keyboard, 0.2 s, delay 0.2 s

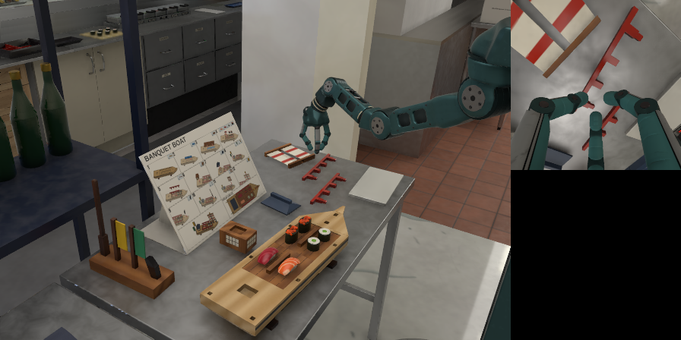R 239 734 1594, 8 100 -4, 86 -9 -50, 25, tips 0 -21 152, 18 11 153, -18 10 153. Base. Camera 831, 1 46 89, 100 -2 0

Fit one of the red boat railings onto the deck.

> f10
